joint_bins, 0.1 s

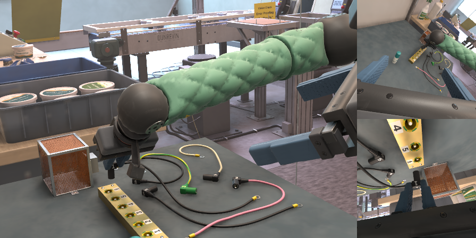R joints 80 2 -89 50 -143 89 -79, 1070 18 87, 49 -51 -71, 75 66 5, 18. L joints 19 64 -4 124 -107 50 23, 733 390 303, 77 -50 -39, -40 -86 30, 110. Torso joints 684. Camera 750 864 454, 20 -93 -30, -98 -19 -5

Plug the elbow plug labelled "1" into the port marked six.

127 125 126 123 127 125 125 1 128 128 128 128 128 128 128 255 128
